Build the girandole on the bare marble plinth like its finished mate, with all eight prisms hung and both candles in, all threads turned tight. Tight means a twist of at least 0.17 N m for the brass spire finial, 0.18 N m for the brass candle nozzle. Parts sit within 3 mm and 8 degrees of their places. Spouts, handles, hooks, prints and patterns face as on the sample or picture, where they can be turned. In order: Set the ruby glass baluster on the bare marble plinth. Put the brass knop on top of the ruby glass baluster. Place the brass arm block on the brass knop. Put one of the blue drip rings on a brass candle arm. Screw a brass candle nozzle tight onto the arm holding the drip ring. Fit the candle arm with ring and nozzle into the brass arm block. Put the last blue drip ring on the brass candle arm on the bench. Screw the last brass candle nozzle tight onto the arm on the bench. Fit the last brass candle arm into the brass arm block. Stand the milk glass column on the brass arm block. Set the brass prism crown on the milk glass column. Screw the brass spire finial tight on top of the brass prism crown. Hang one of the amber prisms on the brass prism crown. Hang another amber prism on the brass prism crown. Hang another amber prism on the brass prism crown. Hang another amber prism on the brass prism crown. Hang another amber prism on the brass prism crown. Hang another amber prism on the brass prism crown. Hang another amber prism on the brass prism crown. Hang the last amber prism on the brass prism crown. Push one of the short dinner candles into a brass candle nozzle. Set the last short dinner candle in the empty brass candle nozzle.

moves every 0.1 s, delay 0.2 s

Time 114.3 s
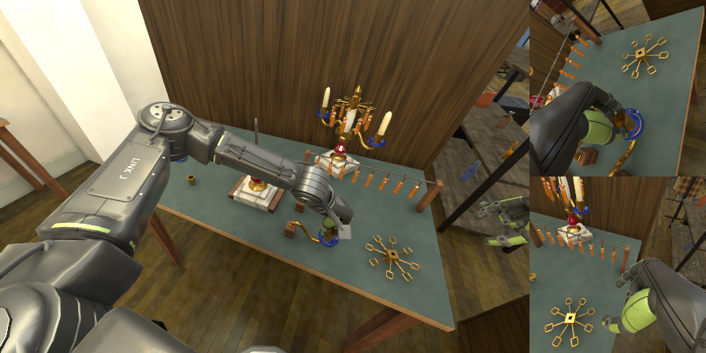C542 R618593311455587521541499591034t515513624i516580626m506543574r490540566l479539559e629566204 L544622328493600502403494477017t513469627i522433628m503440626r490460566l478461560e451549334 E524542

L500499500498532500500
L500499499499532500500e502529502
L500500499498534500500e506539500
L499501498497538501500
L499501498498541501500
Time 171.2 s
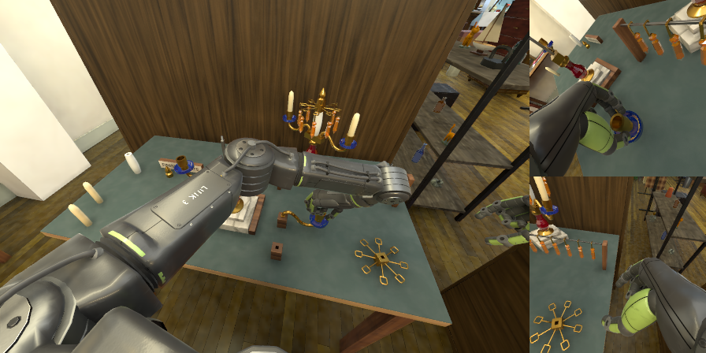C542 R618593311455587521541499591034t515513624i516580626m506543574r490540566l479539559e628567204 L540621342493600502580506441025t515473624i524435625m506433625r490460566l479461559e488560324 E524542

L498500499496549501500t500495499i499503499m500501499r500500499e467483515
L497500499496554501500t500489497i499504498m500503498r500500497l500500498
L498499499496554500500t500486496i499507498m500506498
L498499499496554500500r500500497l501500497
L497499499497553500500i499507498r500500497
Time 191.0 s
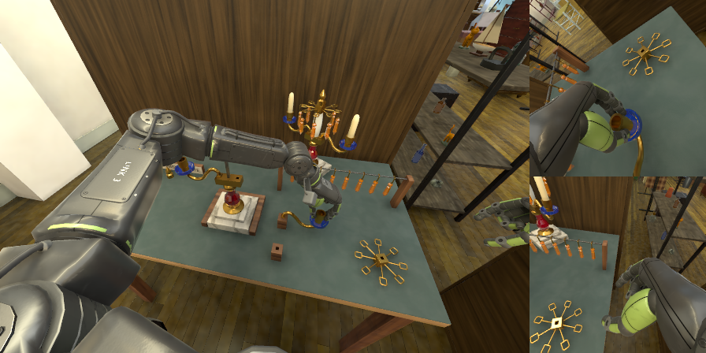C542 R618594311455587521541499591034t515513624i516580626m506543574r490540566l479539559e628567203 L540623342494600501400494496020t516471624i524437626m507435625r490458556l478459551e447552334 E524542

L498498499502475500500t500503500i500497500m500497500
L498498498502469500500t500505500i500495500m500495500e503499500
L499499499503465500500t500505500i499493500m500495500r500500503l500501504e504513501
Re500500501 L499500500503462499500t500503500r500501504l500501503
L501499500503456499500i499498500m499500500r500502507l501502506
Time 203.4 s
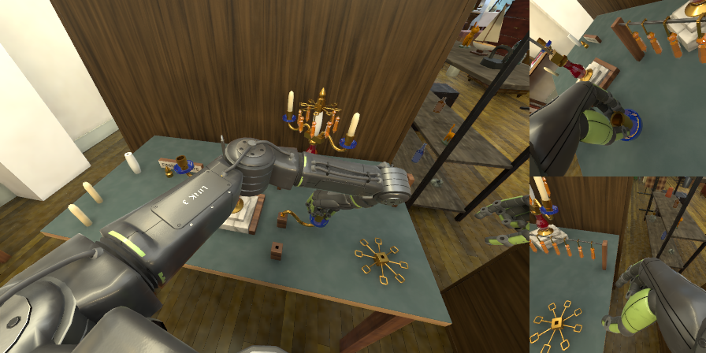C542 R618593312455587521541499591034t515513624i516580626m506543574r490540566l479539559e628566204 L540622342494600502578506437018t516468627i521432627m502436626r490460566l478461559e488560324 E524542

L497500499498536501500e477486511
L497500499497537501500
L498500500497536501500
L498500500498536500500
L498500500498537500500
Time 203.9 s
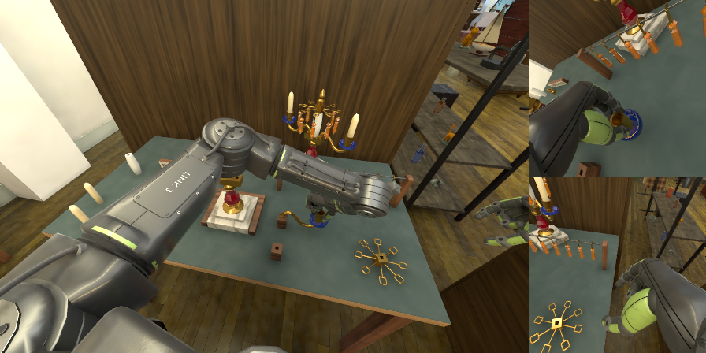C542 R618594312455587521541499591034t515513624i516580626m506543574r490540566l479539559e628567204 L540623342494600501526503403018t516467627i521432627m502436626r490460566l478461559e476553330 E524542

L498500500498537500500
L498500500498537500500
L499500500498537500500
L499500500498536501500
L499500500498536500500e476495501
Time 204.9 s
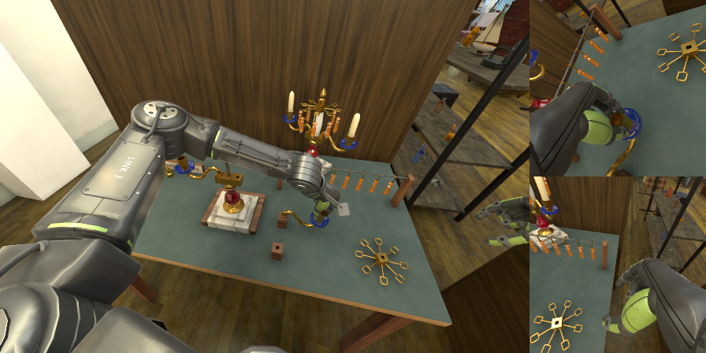C542 R619593311455587521541499591034t515513624i516580626m506543574r490540566l479539559e629567204 L540622342493600501410494456018t515467627i521432627m502436626r490460566l478461559e448548334 E524542

L500500499498523499500
L501500499499514499500
hold
hold
Lt497493498i499511498m502514494
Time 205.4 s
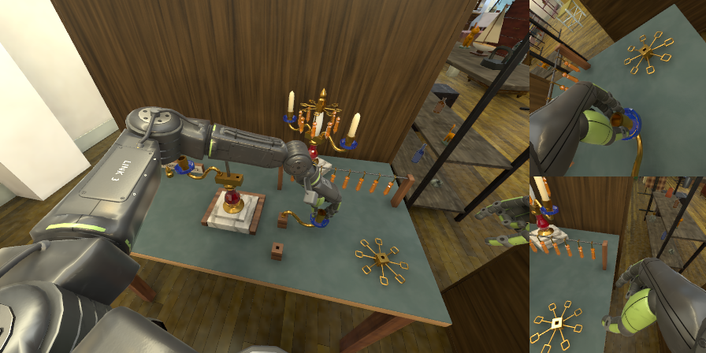C542 R619593311455587521541499591034t515513624i516580626m506543574r490540566l479539559e629567204 L540622343494600501400494496018t515468627i521433627m502436626r490460566l478461559e447552334 E524542

L500499499500496500500t499497499i500504499m501506498e503495500
L500500499501486500500t500499500i500499500m500499500
L499500499501475500500t501500500i500495500m499496500
L498500498502468500500t501502499i499493500m499494500e505496500
L499499499503464500500t502512497i500489499m500487499
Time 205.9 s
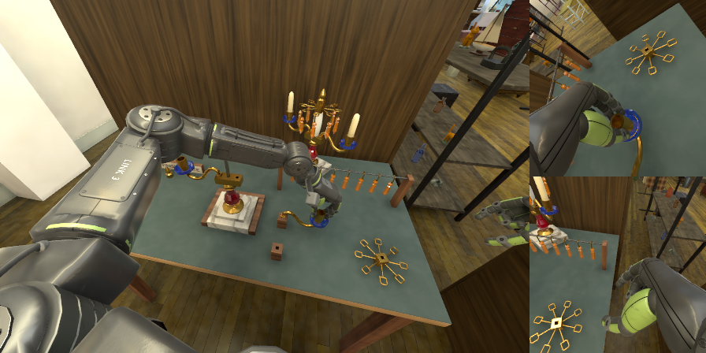C542 R618593311455587521541499591034t515513624i516580626m506543574r490540566l479539559e628567203 L540622342494600501402494482022t513472627i522433627m502436626r490460566l478461559e447548333 E524542

L500498500503461499500t501509498i501494499m502487499
L501498500503454499500t500505498i502501499m504495499e527502499
L501498500503448499500t500499500i502506500m504504500
L500498500504446499500t500497500m503508500
L500498500504445499500i501503500e549509492
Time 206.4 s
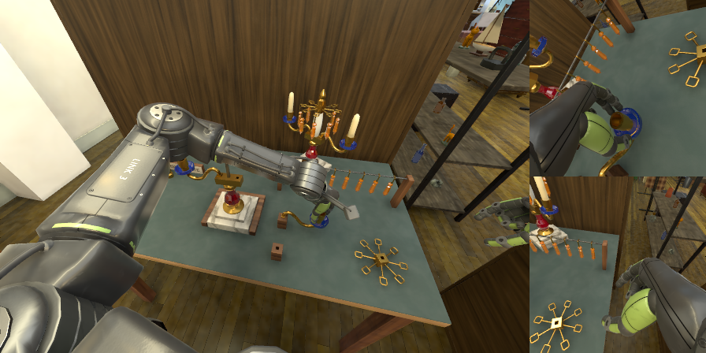C542 R618593311455587521541499591034t515513624i516580626m506543574r490540566l479539559e629567204 L540622342493600501441497419040t515480624i523426626m504423625r490460566l478461559e458549333 E524542

L500500499504446500500
L500499500504446500500e547513486
L499500500503445499500
L499499499503447499500e538512483
Re500500500 L499500499503457500500e531514484
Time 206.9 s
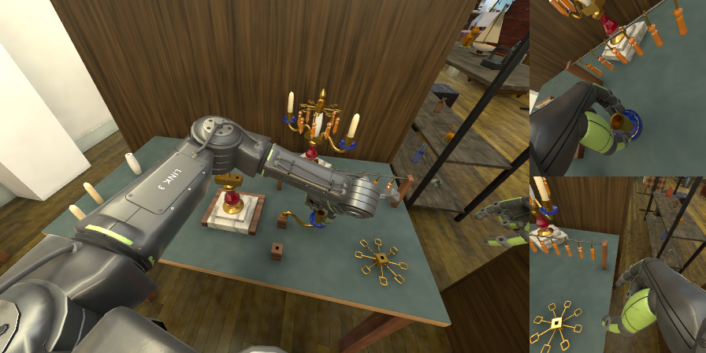C542 R618594311455587521541499591034t515513624i516580626m506543574r490540566l479539559e628567204 L540623343494600502538504408032t515477625i524430626m506430625r490460566l478461559e481557327 E524542

L499498499502469500500
L498499499501484500500
L498501499500495500500
L499499500
hold
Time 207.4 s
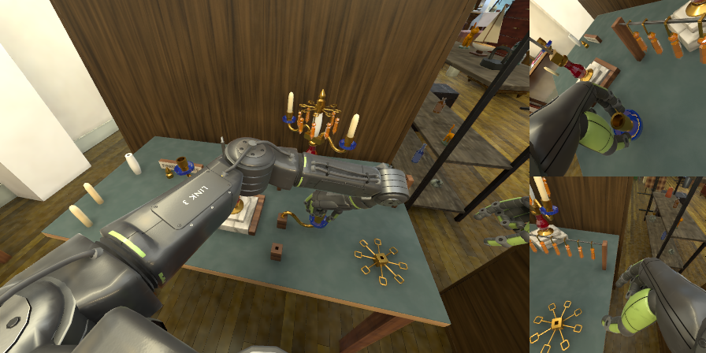C542 R618594311455587521541499591034t515513624i516580626m506543574r490540566l479539559e628567204 L540623342494600502583506445032t515477625i524430626m506430625r490460566l478461559e490562323 E524542

Lt501490500i497508500m498509500
Lt501484500i498511499m498512498
Li498511499m498512498
Lt501484498i499514496m499514495
Lt502474494i499516495m500515494
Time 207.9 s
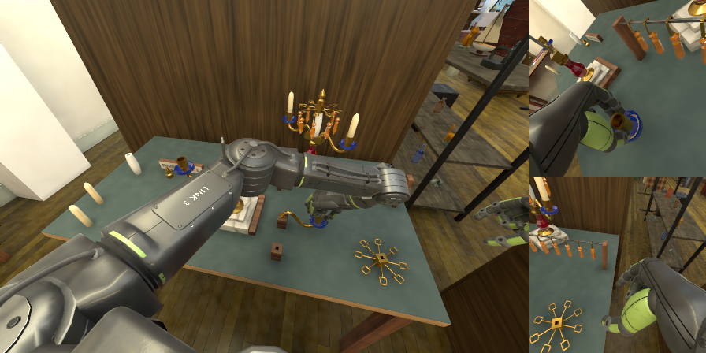C542 R618594311455587521541499591034t515513624i516580626m506543574r490540566l479539559e628567204 L540623343494600501583506445022t516471626i522434626m504435626r490460566l478461559e490561323 E524542

Lt502468490m501516492
Lt501467490
Lt500467489m502514493
Lt498467489i498516495
hold
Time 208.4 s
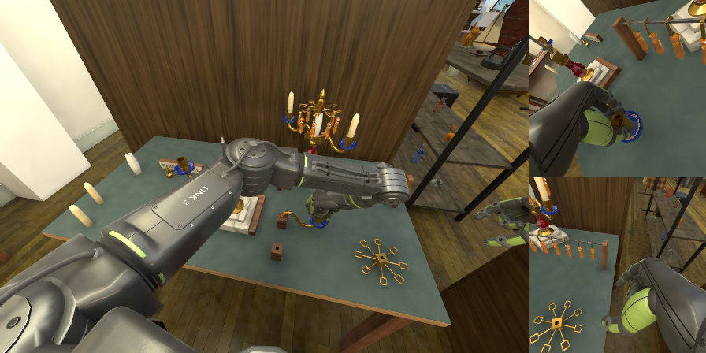C542 R618594311455587521541499591034t515513624i516580626m506543574r490540566l479539559e628567204 L540622342494600501583506445018t516469627i523434626m502438625r490460566l478461559e490561323 E524542

hold
L498500499500509500500
L498500499499518501500
L498500499498527501500e486485508
L498500499498533501500
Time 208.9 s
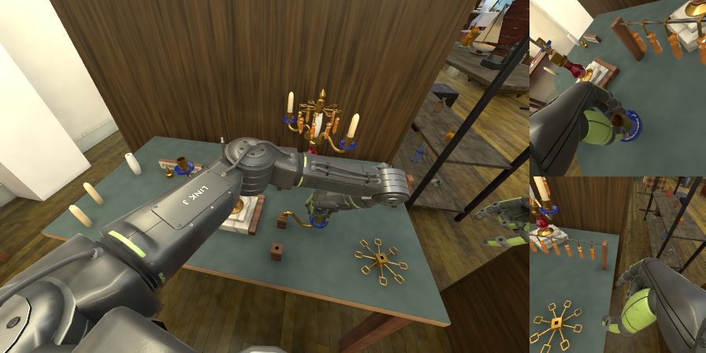C542 R618594311455587521541499591034t515513624i516580626m506543574r490540566l479539559e628567204 L540622342494600501578505437018t514469627i523434626m502437625r490460566l478461559e488560324 E524542

L497500499498536501500
L497500499498537501500
L497500500498537500500
L497500500498536500500
L497500500498536501500
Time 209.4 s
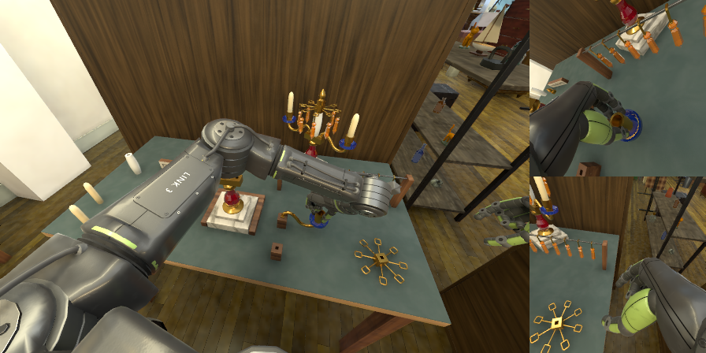C542 R618594311455587521541499591034t515513624i516580626m506543574r490540566l479539559e628567204 L540622342494600501525503403018t514469627i523434626m502437625r490460566l478461559e475553330 E524542

L497500500498537501500
L498500501498536500500e468495506
L497499501498536500500
L497499501498537500500
L498499501498537500500e475494501
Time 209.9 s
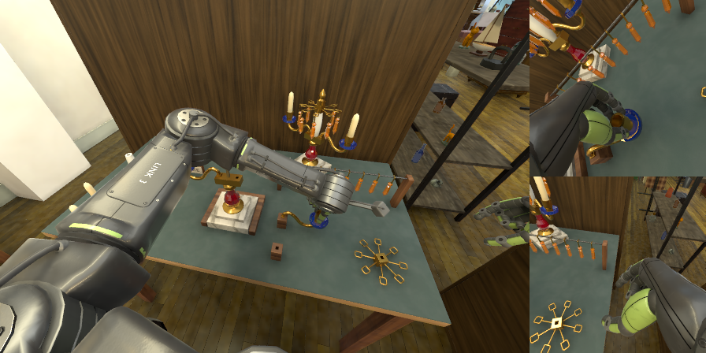C542 R618594312455587521541499591034t515513624i516580626m506543574r490540566l479539559e628567204 L540623342494600501459498409018t513469627i523435626m502437625r490460566l478461559e458551333 E524542

L498499502497536500500
L498499501497536501500
L498499502498535500500
L498500502498533499500
L498499502498528499500
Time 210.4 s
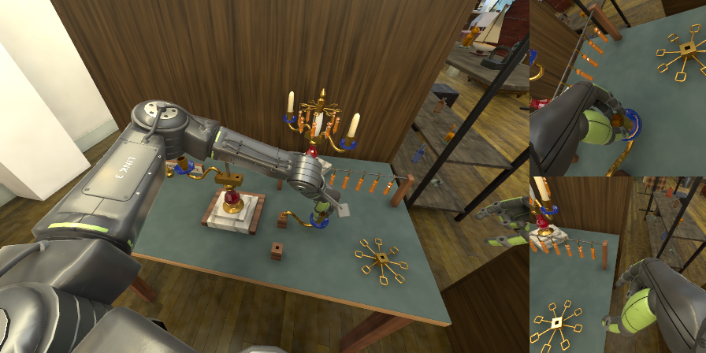C542 R618593311455587521541499591034t515513624i516580626m506543574r490540566l479539559e628567204 L540622342492600501410493456018t514469627i523434626m502437625r490460566l478461559e448548334 E524542

L499499501499523499500
L500499500499515499500
L500499500500507500500
L499499499500500500500
hold
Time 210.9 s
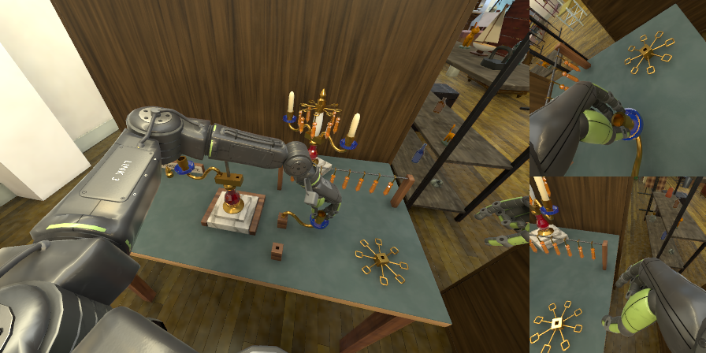C542 R619593311455587521541499591034t515513624i516580626m506543574r490540566l479539559e629567203 L540622342494600501400494495017t516469627i523433627m502440624r490460566l478461559e447552334 E524542

hold
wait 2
L499499499500501500500
L500499499501505500500
L500499500501509499500
L500498500500511499500
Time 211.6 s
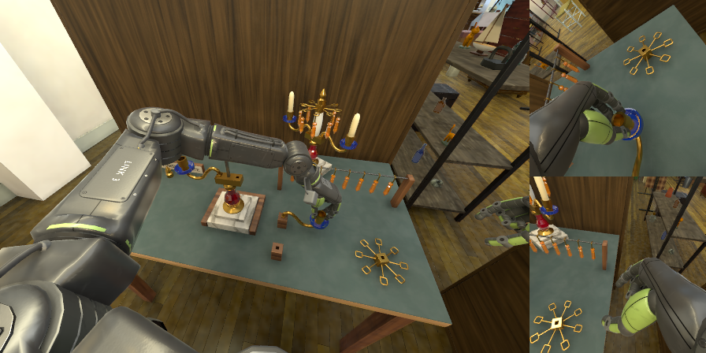C542 R619593311455587521541499591034t515513624i516580626m506543574r490540566l479539559e629567203 L540622342493600501400493495017t516469627i523433627m502440624r490460566l478461559e447552334 E524542

L500498499500510500500
L501499499500506500500
hold
L500498499
hold
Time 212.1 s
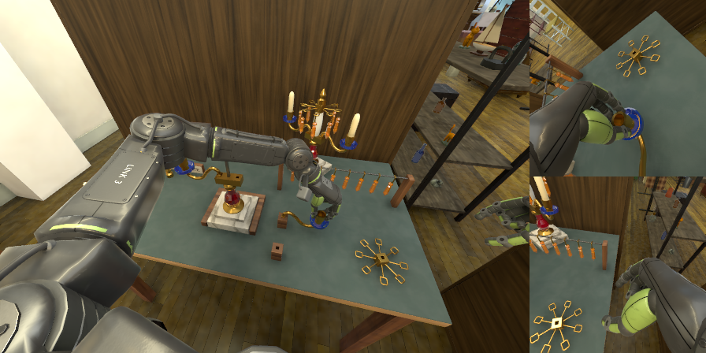C542 R619593311455587521541499591034t515513624i516580626m506543574r490540566l479539559e629567203 L540622343494600501401493509017t518469627i523433627m502441624r490460566l478461559e447555334 E524542

hold
Lt494492498i499513497m502508496
L500499499501499499500t498497499i500504499m501503499
L500499499501488499500t500501500i500499500m500499500
L499499500502476500500t500501499i499495500m499496500
L499499498502470500500t501502499i499494500m499494500e502491500
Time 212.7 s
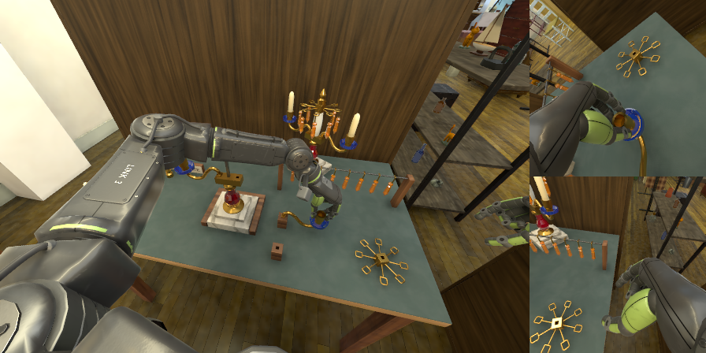C542 R618593311455587521541499591034t515513624i516580626m506543574r490540566l479539559e628567203 L540622342494600502400494506019t517473627i523434626m503442624r490460566l478461559e446553334 E524542

Re500500501 L499499498502469500500t500511497i500490499m500484501e501503500
L499499499502467499500t499509497i501497499m501482501
L499500499503462499500t498504498i501502499m503490501
L501498500503456499500t498498499m504501500
L501499500503452499500t499496500m503507500e533505499
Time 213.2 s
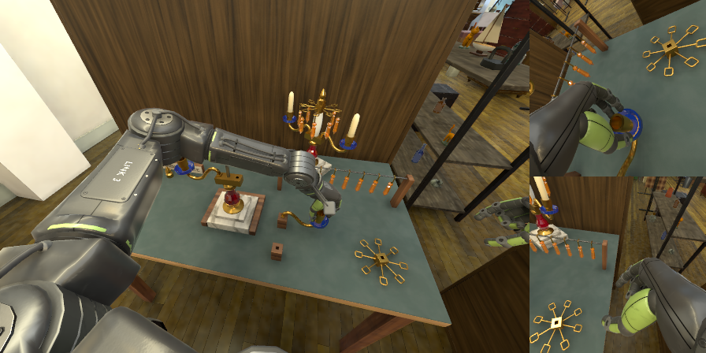C542 R618593311455587521541499591034t515513624i516580626m506543574r490540566l479539559e628567203 L540622342493600502413495450042t517481625i523426626m503424625r490460566l478461559e449552334 E524542

L500499500504449499500
L500499500504448500500t500498500e545507494
L500500499503447500500
L499499499503447500500e546510488
L499500499503448500500
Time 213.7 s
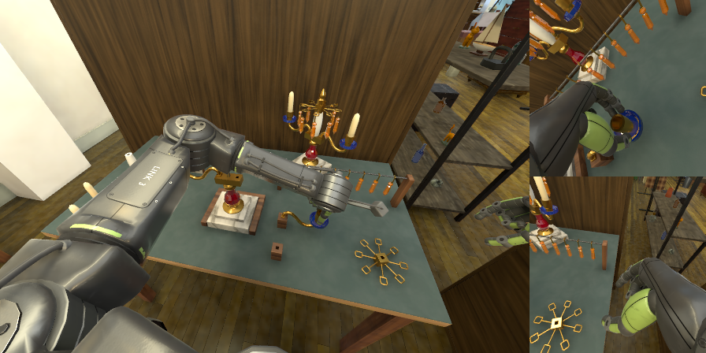C542 R618593311455587521541499591034t515513624i516580626m506543574r490540566l479539559e628567204 L541622342494600502487501401033t515477624i523429625m506430625r490460566l478461559e469556332 E524542

L499499499503454500500e538507485
L499499499502464500500e532495486
L498499500502477500500
L498499500501490500500
hold
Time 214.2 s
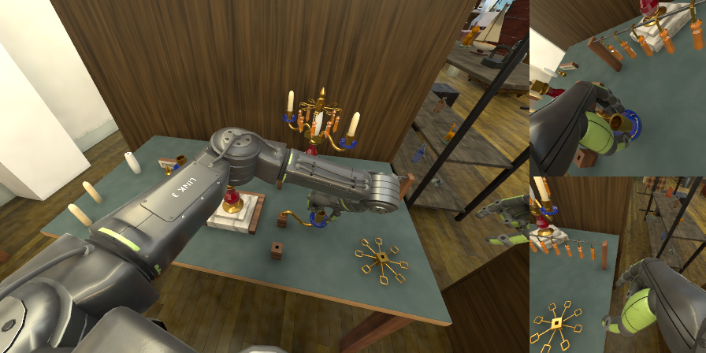C542 R618593312455587521541499591034t515513624i516580626m506543574r490540566l479539559e628567204 L540622342493600502564505423033t515477624i523429625m506430625r490460566l478461559e486558325 E524542

L499499499
hold
hold
Lt500492500i498509500m498509500
Lt501484500i498514497m498514495
Li498515496m499514494
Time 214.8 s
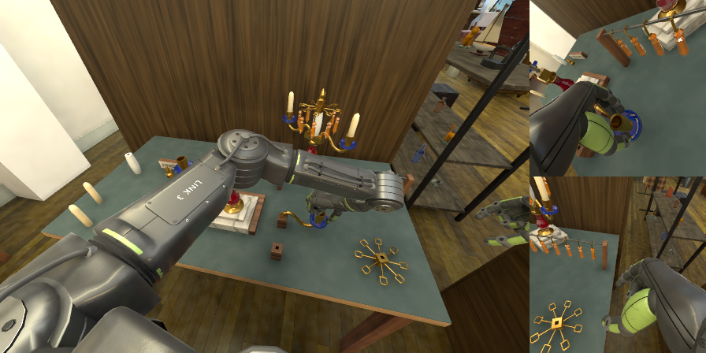C542 R618593311455587521541499591034t515513624i516580626m506543574r490540566l479539559e628567204 L540622342493600502567506426032t515477624i523429625m506430625r490460566l478461559e486558325 E524542

Lt501483499i499516494m500515492
Lt501477496i499516494m500515492
Lt501471493i499516493m501515492
Lt501467490i498515493
Lt500466489
